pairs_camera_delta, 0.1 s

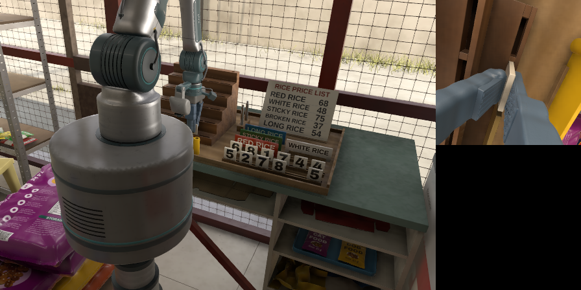R -96 -63 1288, -5 89 45, -40 39 -83, 5. Base. Camera 594, 5 -89 -45

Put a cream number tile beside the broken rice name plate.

position x=+0 y=+3 z=+1 grip=-5 | base forward=+0 left=+0 turn_left=+0.0
